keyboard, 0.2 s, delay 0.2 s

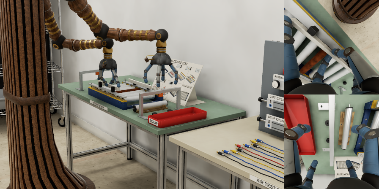R 116 562 2579, 0 100 0, 19 0 98, 166, tips 0 -94 179, 91 0 179, 0 91 179, -91 0 179. L -231 643 2865, 0 100 0, -83 0 -56, 5, tips 0 13 178, 139 0 163, 0 -11 179, -139 0 164. Base. Camera 1568, 0 24 97, 100 0 0

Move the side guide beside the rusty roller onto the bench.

R> x27 thumb 0 5 0 index -7 0 0 middle 0 -8 0 ring 7 0 0 L> a3 r27 w4 e2 x5
